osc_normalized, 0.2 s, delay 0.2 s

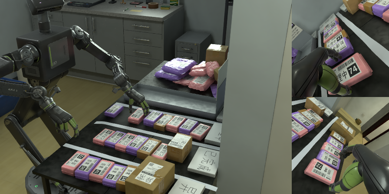R 439 -395 187, 8 1 -100, 100 2 8, 84, tips 15 -3 124, 24 96 125, 7 96 125, -10 40 66, -21 39 59. L 520 140 42, 8 1 -100, -100 -2 -8, 83, tips 15 3 124, 24 -95 126, 7 -95 125, -10 -41 58, -22 -41 53. Base. Camera 1419 -1477 1073, -41 79 -45, 89 46 -2

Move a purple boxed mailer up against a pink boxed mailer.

[0.000, 0.000, 0.000, 0.000, 0.000, 0.000, -0.74, 0.000, 0.000, 0.000, 0.000, 0.000, 0.000, 0.000, 0.000, 0.000, 0.000, 0.000, 0.000, 0.000, 0.000, 0.000, -0.246, -0.005, 0.025, 0.000, 0.000, 0.000, -0.76, 0.000, 0.000, 0.000, 0.000, 0.000, 0.000, 0.000, 0.000, 0.000, 0.000, -0.003, 0.010, 0.001, 0.003, 0.009, 0.000, 0.000, 0.000]
